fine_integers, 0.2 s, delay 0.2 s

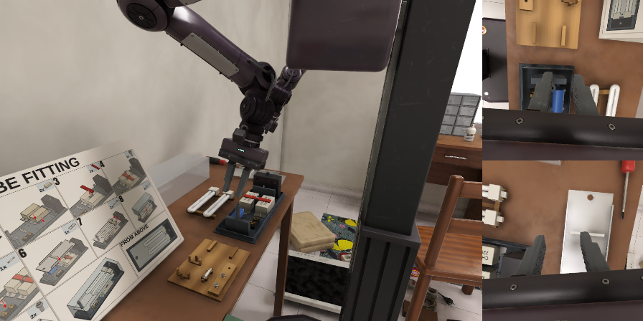R 335 -285 154, 41 11 -90, 26 -97 0, 44. L 248 74 144, 18 25 -95, 98 -2 18, 25. Base. Camera -16 635 454, 37 -86 -35, -91 -40 2
33537,-28487,15390,-29853,-3942,-6704,4364,24807,7377,14398,-21527,-21663,-4736,2547,0,0,0

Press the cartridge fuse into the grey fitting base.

33524,-28467,15394,-29863,-3947,-6696,4364,23709,16398,13225,-20290,-20304,-4823,2547,-5,0,-2
